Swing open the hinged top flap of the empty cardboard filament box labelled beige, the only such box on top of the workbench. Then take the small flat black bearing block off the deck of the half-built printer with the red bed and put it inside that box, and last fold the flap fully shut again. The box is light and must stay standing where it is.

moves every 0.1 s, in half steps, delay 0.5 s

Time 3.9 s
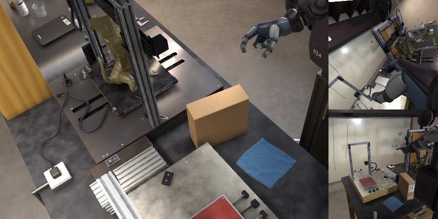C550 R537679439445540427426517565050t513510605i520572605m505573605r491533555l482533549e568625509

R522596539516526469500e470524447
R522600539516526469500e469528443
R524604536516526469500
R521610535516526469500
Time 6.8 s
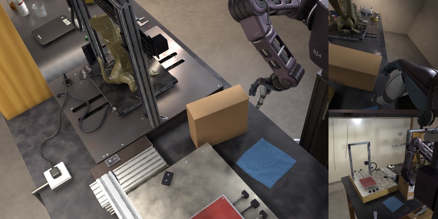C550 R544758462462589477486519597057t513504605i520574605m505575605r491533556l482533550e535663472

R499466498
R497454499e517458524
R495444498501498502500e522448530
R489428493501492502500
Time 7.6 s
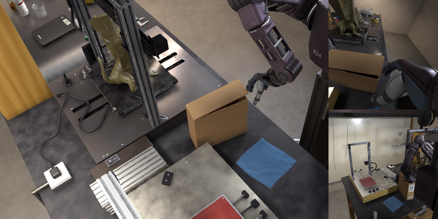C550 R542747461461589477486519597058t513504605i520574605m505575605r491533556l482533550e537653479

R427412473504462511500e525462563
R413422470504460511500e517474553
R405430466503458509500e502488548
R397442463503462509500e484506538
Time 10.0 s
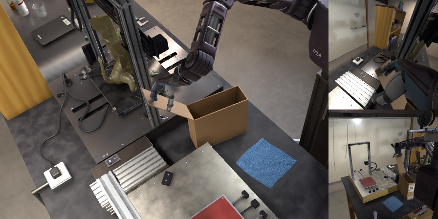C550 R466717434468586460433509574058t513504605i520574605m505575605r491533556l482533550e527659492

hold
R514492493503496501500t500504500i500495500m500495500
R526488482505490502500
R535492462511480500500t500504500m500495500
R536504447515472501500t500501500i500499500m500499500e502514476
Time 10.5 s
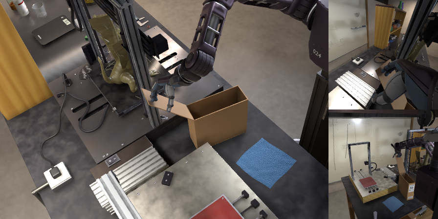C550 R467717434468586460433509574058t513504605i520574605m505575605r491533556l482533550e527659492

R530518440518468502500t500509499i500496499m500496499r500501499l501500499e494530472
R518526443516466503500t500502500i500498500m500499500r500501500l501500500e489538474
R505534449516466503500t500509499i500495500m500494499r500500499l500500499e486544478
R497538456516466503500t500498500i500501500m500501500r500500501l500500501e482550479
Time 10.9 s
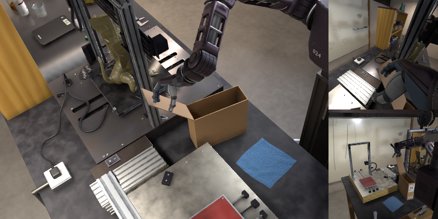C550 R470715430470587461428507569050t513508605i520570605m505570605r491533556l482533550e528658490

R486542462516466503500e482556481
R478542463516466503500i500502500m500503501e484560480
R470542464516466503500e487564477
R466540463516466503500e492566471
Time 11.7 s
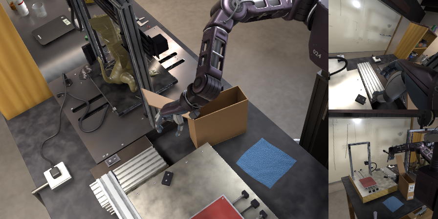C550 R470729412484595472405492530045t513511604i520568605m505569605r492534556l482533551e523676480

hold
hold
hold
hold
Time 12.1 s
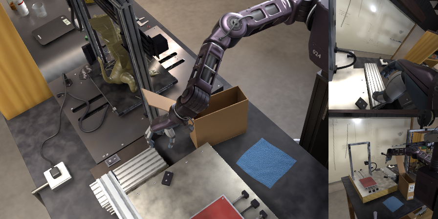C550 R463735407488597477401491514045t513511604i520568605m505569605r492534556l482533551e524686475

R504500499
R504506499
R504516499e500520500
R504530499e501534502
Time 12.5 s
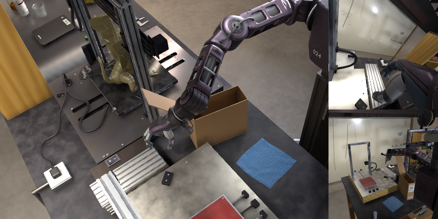C550 R463735407487597478401490513045t513511604i520568605m505569605r492534556l482533551e524687473

R503544501e498544501
R503548501e500544500
R503546501e500544500
R504544499e502546499
R504540499e500546500
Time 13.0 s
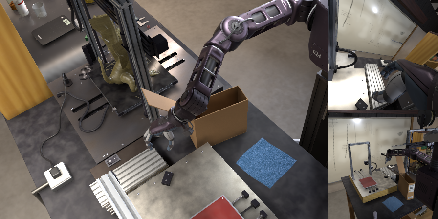C550 R463738406487597478401490513045t513511604i520568605m505569605r492534556l482533551e524691473

R504538499e501542497
R504540499e503542501
R504544499e502546499
R504544499e500548500
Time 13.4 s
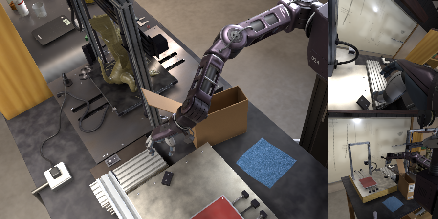C550 R463747407487597478401490513045t513511604i520568605m505569605r492534556l482533551e524699473

R503540501e500542500
R503538501e500542500
R503544501e500546500
R504544499e500548500
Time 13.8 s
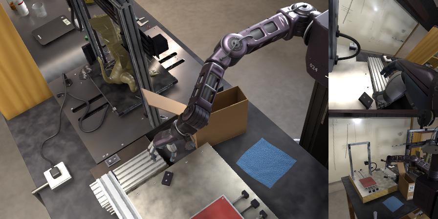C550 R463755406487597478401490513045t513511604i520568605m505569605r492534556l482533551e524706473

R504542499e500544500
R504536499e502538499
R503534501e500538500
R502526499e503536501
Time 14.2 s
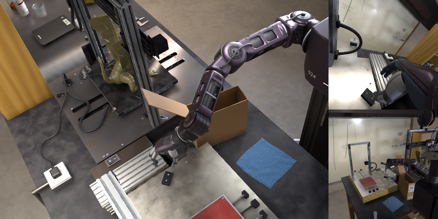C550 R463763406487597478401490513045t513511604i520568605m505569605r492534556l482533551e524714473

R502514499
hold
hold
hold
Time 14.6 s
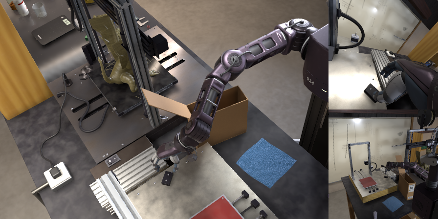C550 R463772406487597478401490513045t513511604i520568605m505569605r492534556l482533551e524723473

hold
hold
R501520497
R499538496
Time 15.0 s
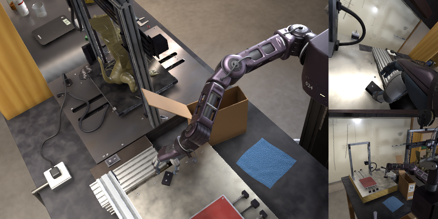C550 R463775406487597477401490513045t513511604i520568605m505569605r492534556l482533551e524727473

R499548496
R501542496
R501532497
R504524499
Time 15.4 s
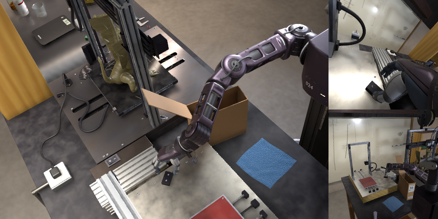C550 R463776406487597477401490513045t513511604i520568605m505569605r492534556l482533551e524728473

R502514499
hold
hold
R504498501
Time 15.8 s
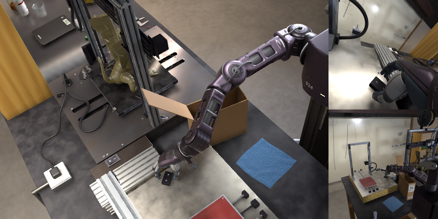C550 R462784406487597478401490513045t513511604i520568605m505569605r492534556l482533551e525733471

hold
hold
hold
hold
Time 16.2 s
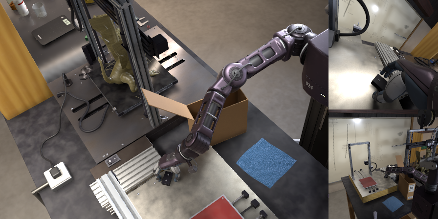C550 R462787405487597478401490513045t513511604i520568605m505569605r492534556l482533551e525735471

hold
R503498501
hold
hold
R503498501
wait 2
Rt500506500i500495500m500495500
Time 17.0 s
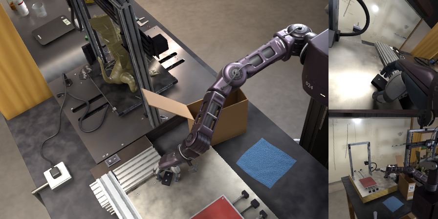C550 R462787406487597478401490513045t513511604i520568605m505569605r492534556l482533551e525735471

hold
Ri500495500m500495500
Rt500504500i500495500m500495500
Rt500504500i500495500m500495500
Ri500495500m500495500
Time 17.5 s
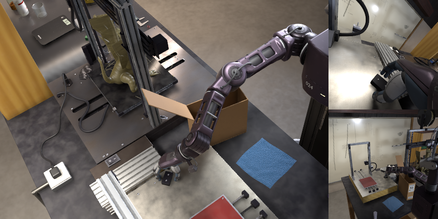C550 R462787406487597478401490513043t513512604i520567605m505568605r492534556l482533551e525734471

Rt500504500i500498500m500495500
Rt500499500i500501500m500495500
Rt500501500i500499500m500499500
Rt500507498i500496499m500498498r500500499l500500499
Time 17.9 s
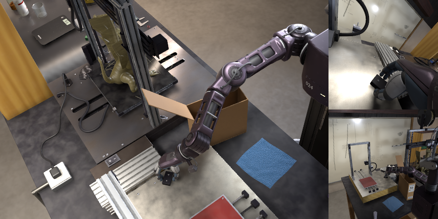C550 R462787406487597478401490513032t513517604i520561605m505562605r492534556l482533551e525734471

Rt501514497i499493499m500496498r500500497l500500498
Rt501516496i499492498m500493497
Rl501500498
Ri499492498m500492498r500500498l501500498
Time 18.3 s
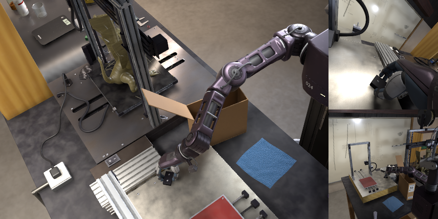C550 R462786406487597478401490513029t513517605i520560605m505557606r492534556l482533551e525734471

Rr500500498
Rr500500498l500500498
hold
R502496499r500500498l500500498
R502488499
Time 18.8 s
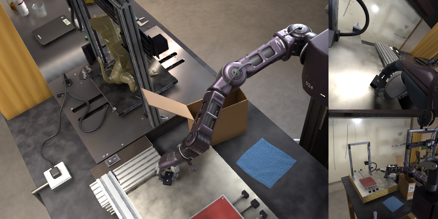C550 R462787406487597478401490513026t513520604i520558605m505557605r492534553l482533548e525734471

R504480499
Ri500494499m499492497r500501498l500501498
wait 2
R502496499
R502488499i499497499m500491496r500501499l500501499
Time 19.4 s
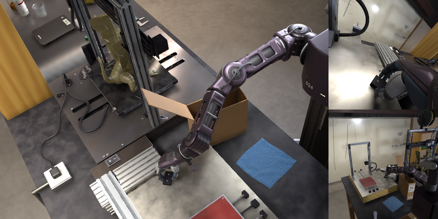C550 R462786406487597478401490513025t513520604i520557605m506557606r492534550l482533545e525734471

R504474501e499476503
R504458501e499458503
R504444501e499446503
R504438499e500444500
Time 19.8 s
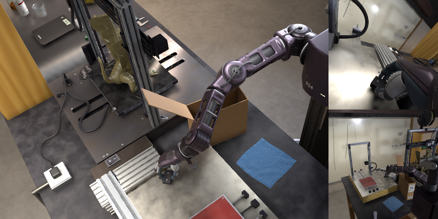C550 R462784406487597478401490513023t513521604i520555605m505558606r492534548l482534543e525733471

R502438499e500444500
R502444499e500448500
R502448499e500450500
R504450501e500450500
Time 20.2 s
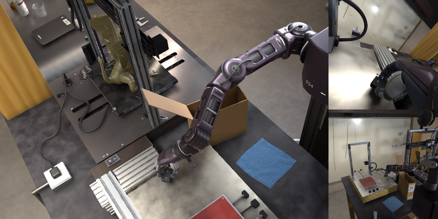C550 R462778406487597477401490513023t513521604i519555605m505558606r492535547l482535543e525726472

R504452501e500452500
R504462501e500458500
R502478499e501476497
hold
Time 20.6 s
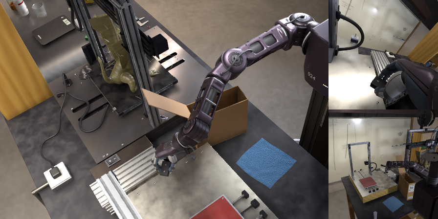C550 R462768406487597477401490513023t513521604i519555605m505558606r492535547l482535543e525718472

Re503500501
hold
hold
R504494501
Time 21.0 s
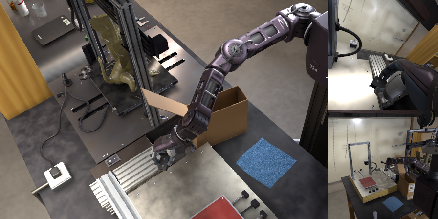C550 R462759406487597478401490513023t513521604i519555605m505558606r492535547l482535543e525707472

R510494503
R526488518
R547478536500496500500
R567468557504490494500
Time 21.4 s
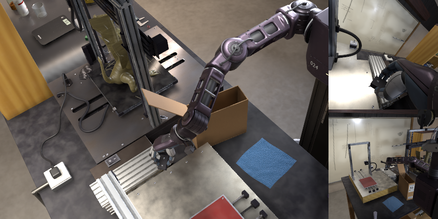C550 R462759406487597478401490513023t513521604i519555605m505558606r492535547l482535543e525708472

R579462567509484490500
R586458573512478487500t499513497i500498500m500490496r499501499
R584456574514474484500
R580456575515472482500e498446590
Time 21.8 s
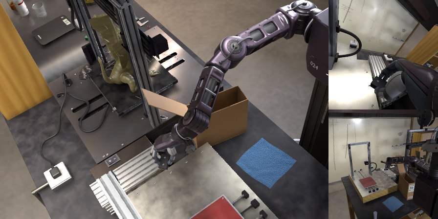C550 R465757408487597478401490513023t513521604i519555605m505558606r492535547l482535543e522702478

R575458579517472481500
R572464582517470483500
R574470586517470483500
R572480589517470481500
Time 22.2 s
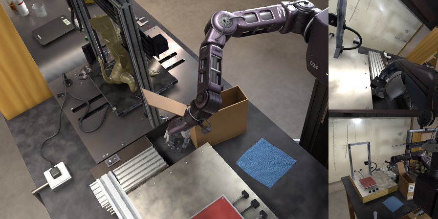C550 R480750421495598482400495501023t513521604i520555605m505558606r491536547l482535542e517690496

R572490589517472481500
R572502587517472483500e510498581
R568514582516474486500e511504572
R551528560510480488500
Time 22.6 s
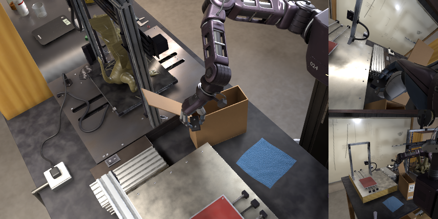C550 R494743437508599492402506482023t512521604i520555605m505558606r491536547l481535542e518683514

R533536537507488491500
R516526515504494494500
hold
R504500499
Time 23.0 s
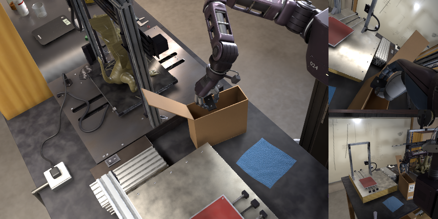C550 R508742454519598505408520465023t512521604i520555605m505558606r491536547l481535542e520682529

hold
hold
R500510500
R498526501
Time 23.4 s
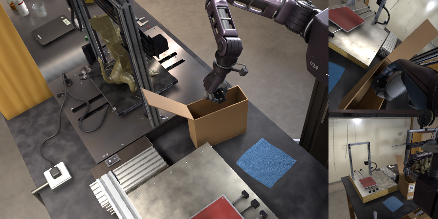C550 R513747462523597510412525459023t512521604i520555605m505558606r491536547l481535542e520685533

R498540501
R498544501
R500548500
R502550499
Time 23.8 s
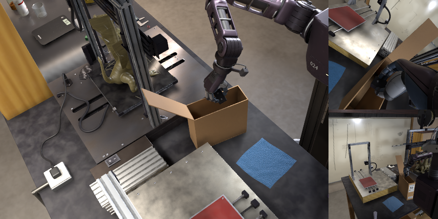C550 R514748462524597511413526459023t512521604i520555605m505558606r491536547l481535542e520685533

R504554499e491520486
R504554499
R504554499t501513497m500489495
R502554499
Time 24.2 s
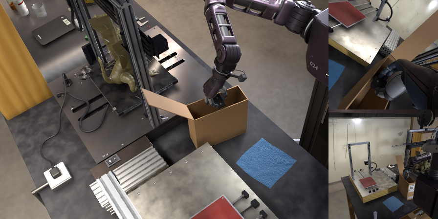C550 R513755462524597511413526459023t512521604i520555605m505558606r491536547l481535542e518688533

R502554499
R502554499e490542497
R504556499e490548497
R503556501
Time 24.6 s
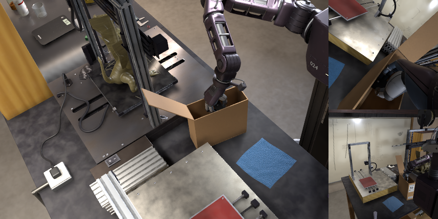C550 R513768462524597511413526459023t512521604i520555605m505558606r491536547l481535542e516694530

R502552499
R502546499
R504532499
R504516499
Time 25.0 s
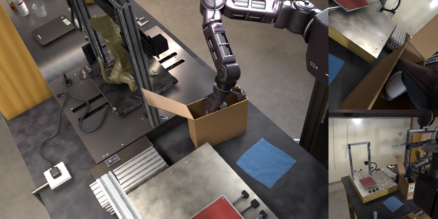C550 R513779462524597511413526459023t513520604i520555605m505557605r491536547l481535542e514702528

hold
hold
Rm500490496
Rt500506499i500499500m500495498
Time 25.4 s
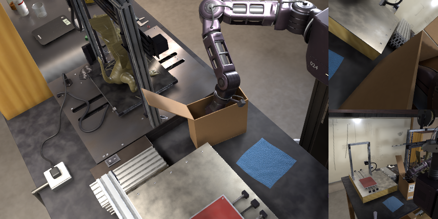C550 R513787462524596511413526459023t513520604i520555605m505557605r491536547l481535542e513707527

Rt500499500i500501500m500501500
Rt500498500i500503500m500502500
Rt500496500i500505500m500504500
Rt500488500i500513500m500511500r500499502l500499502
Rt500486500i500516500m500515500r500499503
Ri500513500r500498506l501498505
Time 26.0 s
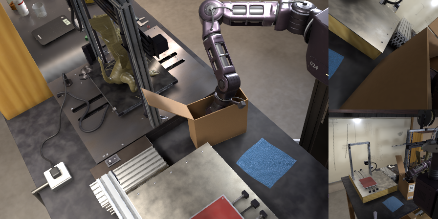C550 R513789462524597511413526459024t513520604i520555605m505558605r491536547l481535542e513708526

Rr500500504l501499503
Ri500503500r500500502
Rr500500502l500500501
Rl500500501
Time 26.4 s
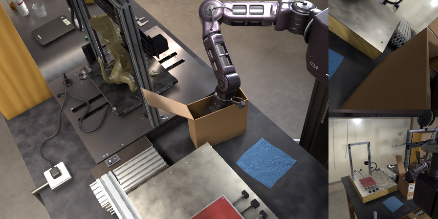C550 R513788462524597511413526459040t513512604i520564605m505566606r491535548l481535543e513708526

Rl500500501
Rr500500502l500500501
Rl500500501
R502486499l500500501
R502464499l501500501
